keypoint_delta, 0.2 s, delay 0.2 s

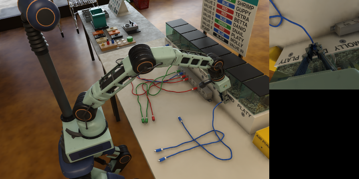R 392 828 873, 35 93 12, -32 0 95, 13. Base. Camera 929, -7 63 77, 99 10 0

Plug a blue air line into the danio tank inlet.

R500501500503500490497500510 B500500500
